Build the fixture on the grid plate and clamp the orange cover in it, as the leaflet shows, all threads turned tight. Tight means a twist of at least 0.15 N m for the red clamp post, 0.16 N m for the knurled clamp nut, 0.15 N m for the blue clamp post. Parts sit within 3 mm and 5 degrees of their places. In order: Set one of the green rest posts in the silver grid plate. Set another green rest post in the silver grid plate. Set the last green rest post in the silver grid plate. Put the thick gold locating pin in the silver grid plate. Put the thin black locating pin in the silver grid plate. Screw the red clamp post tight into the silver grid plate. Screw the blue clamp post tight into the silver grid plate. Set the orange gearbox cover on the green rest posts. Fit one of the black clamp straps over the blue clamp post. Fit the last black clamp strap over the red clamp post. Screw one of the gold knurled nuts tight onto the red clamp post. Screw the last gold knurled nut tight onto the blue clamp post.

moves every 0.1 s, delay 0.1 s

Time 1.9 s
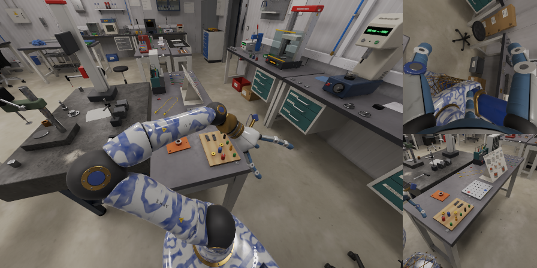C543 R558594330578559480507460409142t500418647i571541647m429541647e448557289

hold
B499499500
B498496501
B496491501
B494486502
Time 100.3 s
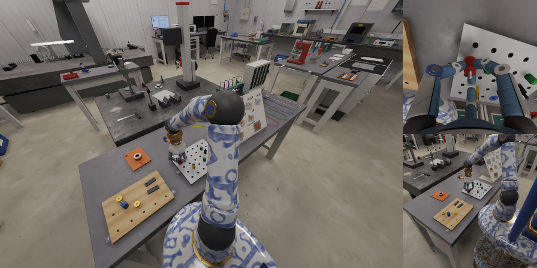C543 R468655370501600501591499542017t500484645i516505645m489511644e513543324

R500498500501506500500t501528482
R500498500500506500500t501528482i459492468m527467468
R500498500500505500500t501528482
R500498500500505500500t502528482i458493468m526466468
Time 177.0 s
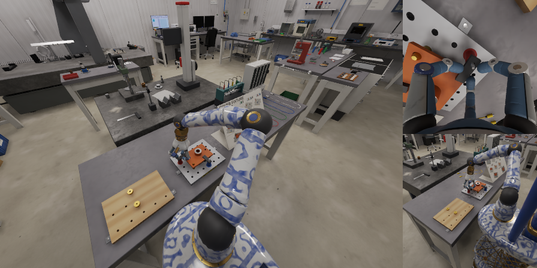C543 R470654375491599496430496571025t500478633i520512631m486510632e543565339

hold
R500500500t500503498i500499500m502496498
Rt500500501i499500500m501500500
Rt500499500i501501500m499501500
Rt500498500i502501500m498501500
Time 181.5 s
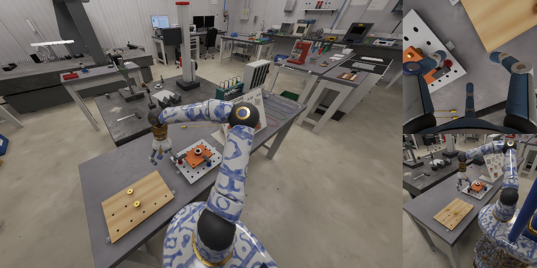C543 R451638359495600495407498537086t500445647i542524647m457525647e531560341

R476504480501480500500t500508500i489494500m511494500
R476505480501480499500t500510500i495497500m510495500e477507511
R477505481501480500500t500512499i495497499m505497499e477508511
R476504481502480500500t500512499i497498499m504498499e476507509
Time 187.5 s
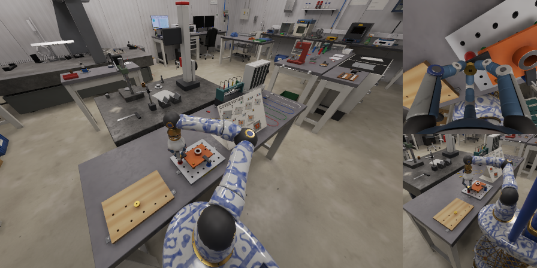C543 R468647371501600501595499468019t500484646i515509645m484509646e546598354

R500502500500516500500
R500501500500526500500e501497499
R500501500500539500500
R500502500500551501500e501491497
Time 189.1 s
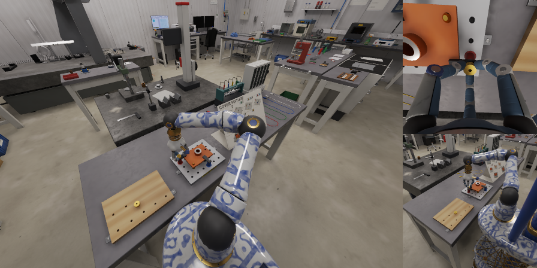C543 R468647371501600501400501491019t500483646i516508645m485509645e545577347

R499502500500558501500
R499502500500558501500e492481491
R499502500500558500500
R499502500500559500500e490480490
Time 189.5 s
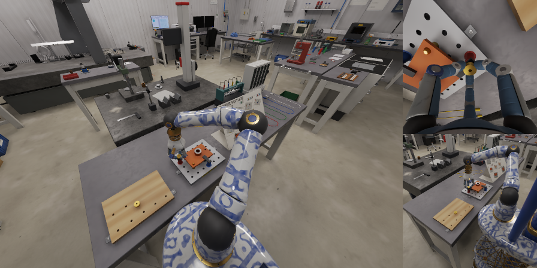C543 R468647371501600501426500567019t500483646i515509645m484508645e542569343

R499502500500558501500
R499502501501557501500e489481488
R499502501501558500500
R499503501500558500500e485480488
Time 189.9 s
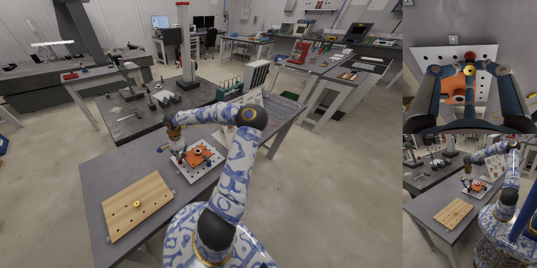C543 R468647371501600501488499599019t500483646i515509645m484508645e538560338

R500503501500559501500e485481487
R500502501501558501500e484482487
R500502501501558500500i477486485m525486484
R500503501501558500500e481484487
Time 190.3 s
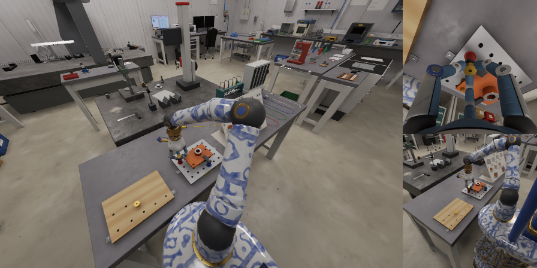C543 R468647371501600501572499569019t500483645i515509645m484508645e531552332

R500503501501558500500
R500503501500559500500e482488488
R501503500500558500500
R501503500501555500500e470484481
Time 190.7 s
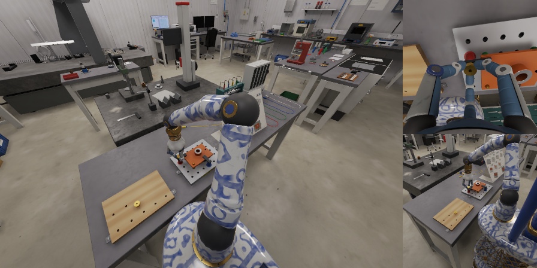C543 R468647371501600501600499494019t500484645i515508645m485509645e524545327

R501503501501536500500
hold
Rt500521489i475487484m524484484
hold
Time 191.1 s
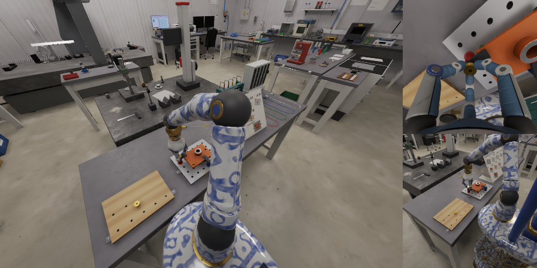C543 R468647371501600501589500454019t500483645i515509645m484509645e516541321

Rt500516492i481490489m519488489e497499500
Rt500506498i493496497m507496497
R500503500500497500500t500499500i501500500m500501500e495499499
R501503500500488500500t500499500i501500500m500501500e496500499
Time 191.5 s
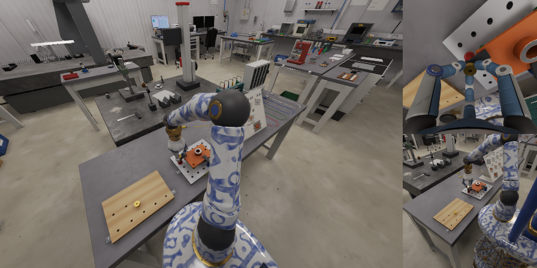C543 R468647371501600501589500455020t500483646i515509645m483509645e515541321

R500503500500477500500t500498500i502500500m499501500
R500501500499463500500t500498500i502500500m499501500
R500500500499452499500t500497500i503501500m498502500
R500500500500447499500t500497499m498502499e515507509
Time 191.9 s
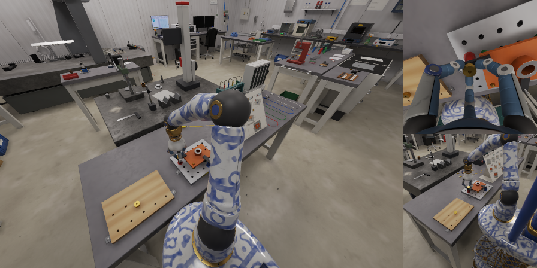C543 R468648371501600501600499494025t500480646i518510645m481510646e516541321

R500499500500446500500m499501500
R500499500499446500500t500498500i502501500m499501500
R500500500499445500500t500498501i502501501m499501501e518511512
R500500500500445500500t500498501i502501501m499501501
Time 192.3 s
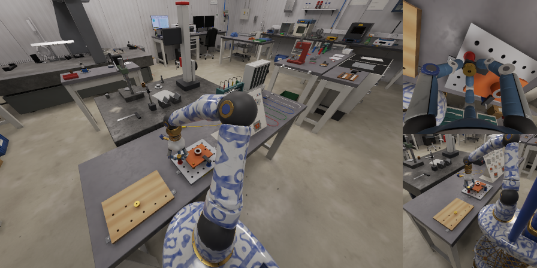C543 R468648371501600501575498566030t500477646i520511645m480511646e521544325

R500500500500446500500e519514513
R499500499499446500500
R500500500499446500500i501501500e518517515
R500500500500446500500
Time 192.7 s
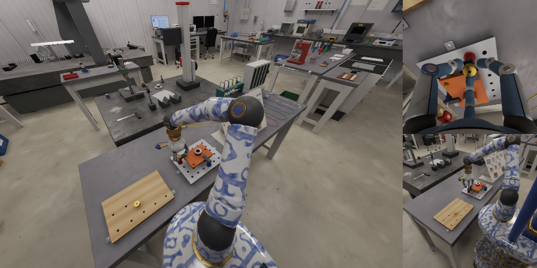C543 R468648371501600501507499600033t500475646i521512646m479512647e529550330

R500500499500445499500e516518514
R500500500500445499500
R500500500499446500500e514521514
R500500500499446500500
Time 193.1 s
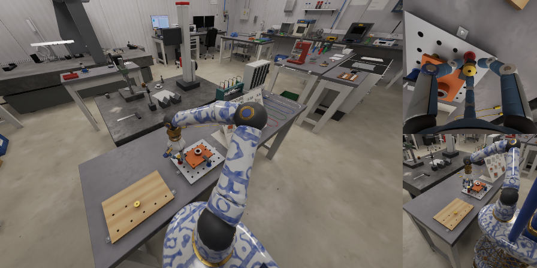C543 R468648371501600501434500575034t500475646i522513646m479512647e536557336

R500500500500446500500e511521512
R500500500500446499500
R500500500500446499500e509521512
R499500500500446500500
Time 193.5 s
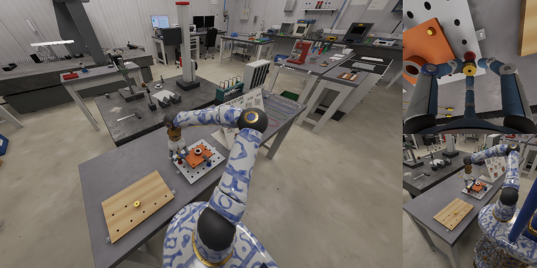C543 R468648371501600501400501507034t500475646i522513646m479512647e541566341

R499500500500446500500e506521511
R500500500500445499500
R500500500500446499500e505519509
R500499500500446500500
